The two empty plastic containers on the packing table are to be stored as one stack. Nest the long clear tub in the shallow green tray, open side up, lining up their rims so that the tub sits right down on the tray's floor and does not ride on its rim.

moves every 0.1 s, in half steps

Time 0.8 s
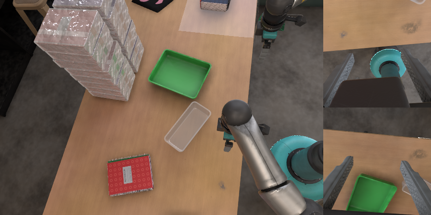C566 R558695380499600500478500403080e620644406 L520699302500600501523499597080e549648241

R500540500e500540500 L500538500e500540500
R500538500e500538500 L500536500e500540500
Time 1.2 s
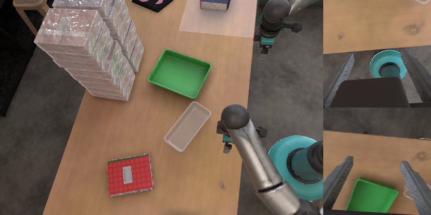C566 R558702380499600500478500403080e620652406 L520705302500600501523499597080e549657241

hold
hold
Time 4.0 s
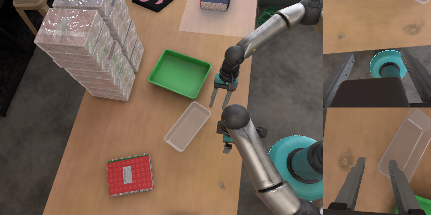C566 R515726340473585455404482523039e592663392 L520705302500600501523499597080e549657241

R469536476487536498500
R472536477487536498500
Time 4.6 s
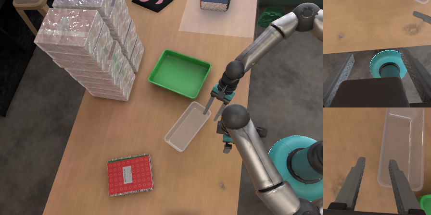C566 R507737334457579456421492561039e588666390 L520705302500600501523499597080e549657241

R495510497496512499500
hold
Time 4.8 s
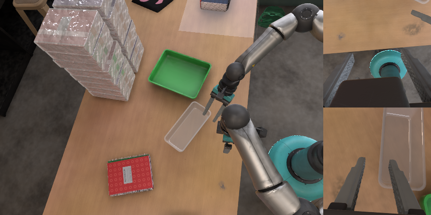C566 R506738334456579456423493564039e588666389 L520705302500600501523499597080e549657241

hold
hold
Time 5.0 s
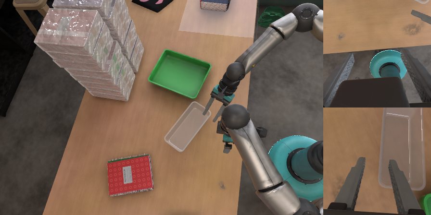C566 R506738334456578456423493564039e588666389 L520705302500600501523499597080e549657241

R492520494
R486542488
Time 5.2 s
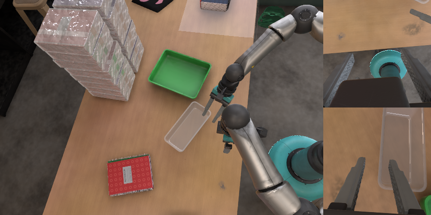C566 R505741333456579456423493564039e587667389 L520705302500600501523499597080e549657241

R482558483
R480560483
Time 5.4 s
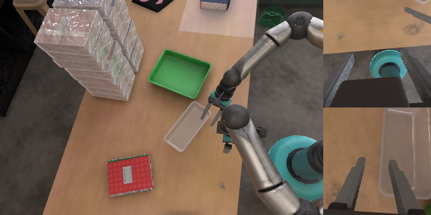C566 R503747331456579456423493564039e585671386 L520705302500600501523499597080e549657241

R483554486
R486538490
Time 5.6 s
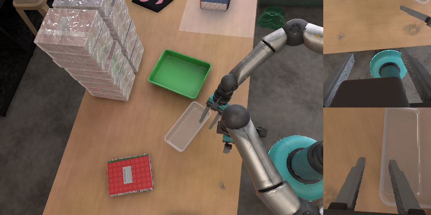C566 R501753330456579456423493564039e583676383 L520705302500600501523499597080e549657241

R494520494
hold
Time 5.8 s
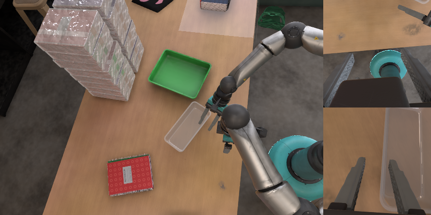C566 R501754329456578456423493564039e582678382 L520705302500600501523499597080e549657241

hold
hold
R500500500500502500460
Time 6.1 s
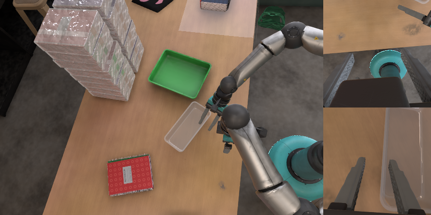C566 R501755329456578456423493564039e582678382 L520705302500600501523499597080e549657241

hold
R500498500
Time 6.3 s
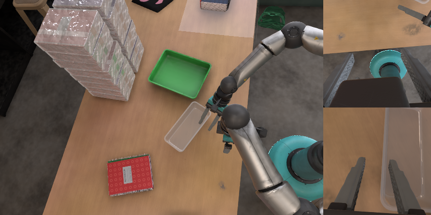C566 R501755329456579457424493565039e582678382 L520705302500600501523499597080e549657241

hold
hold
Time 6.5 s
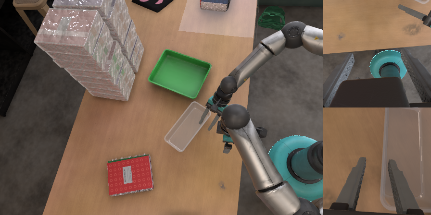C566 R501754329456578457424493565037e582678382 L520705302500600501523499597080e549657241

hold
hold
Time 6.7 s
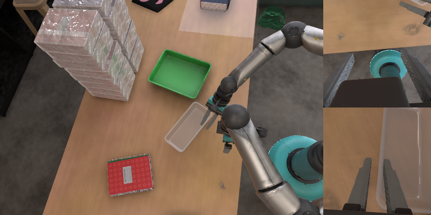C566 R501754329456578457424493564014e582678382 L520705302500600501523499597080e549657241

hold
hold
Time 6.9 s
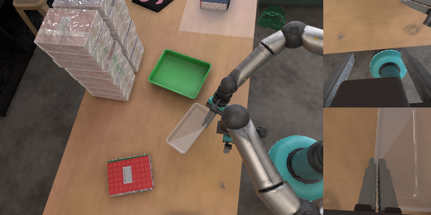C566 R501754329456578457424493565003e582678382 L520705302500600501523499597080e549657241

hold
R500494500
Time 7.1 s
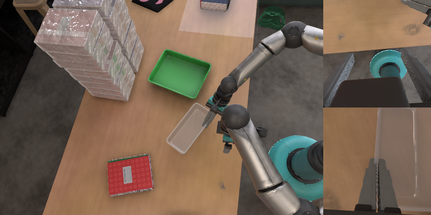C566 R501754329456578457424493564002e582678382 L520705302500600501523499597080e549657241

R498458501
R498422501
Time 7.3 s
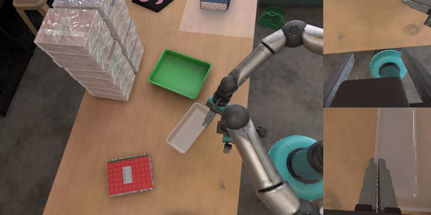C566 R501751329456578457424493564002e582675382 L520705302500600501523499597080e549657241

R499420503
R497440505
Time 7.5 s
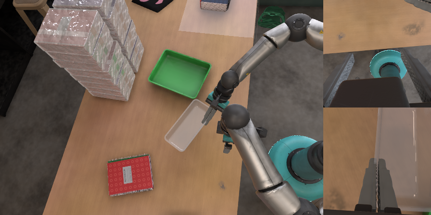C566 R501742329456579457424492565002e583670384 L520705302500600501523499597080e549657241

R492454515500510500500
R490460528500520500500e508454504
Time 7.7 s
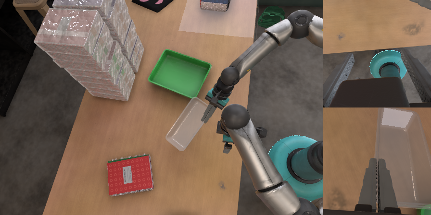C566 R500738330455578457424493565002e584667385 L520705302500600501523499597080e549657241

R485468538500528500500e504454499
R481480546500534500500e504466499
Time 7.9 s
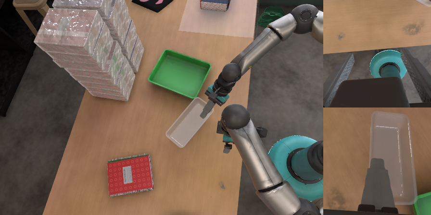C566 R499733335450578463433493574000e585661385 L520705302500600501523499597080e549657241

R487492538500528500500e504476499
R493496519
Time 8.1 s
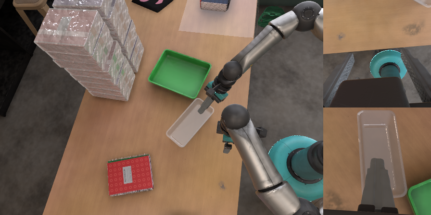C566 R497732338447578467440493580000e585659385 L520705302500600501523499597080e549657241

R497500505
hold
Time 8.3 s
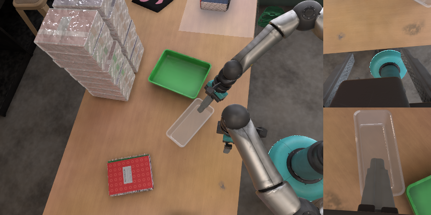C566 R497732340446578469443493582000e585659385 L520705302500600501523499597080e549657241

hold
R516502499500494500540
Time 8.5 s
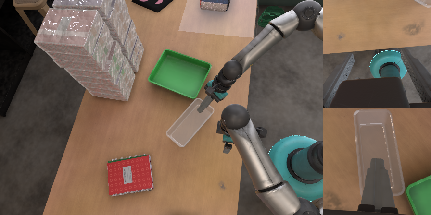C566 R497732340446578469443493582000e585659385 L520705302500600501523499597080e549657241

R533508498500486500500
R542518495500480500500
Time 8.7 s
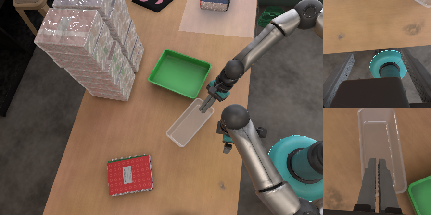C566 R499732340447578467440493580004e587659387 L520705302500600501523499597080e549657241

R545532490499478498500
R527542487499482498500
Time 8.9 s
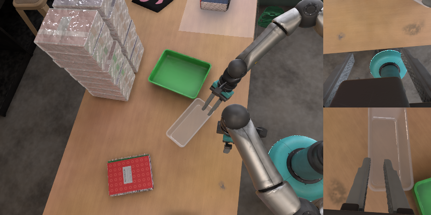C566 R504735339450578463434493575022e589662390 L520705302500600501523499597080e549657241

R508548487500486500500
R491556484500492500500
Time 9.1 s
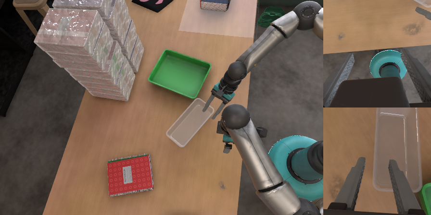C566 R506741337453579460429493570040e588666390 L520705302500600501523499597080e549657241

R482562483500496500500
R481554485
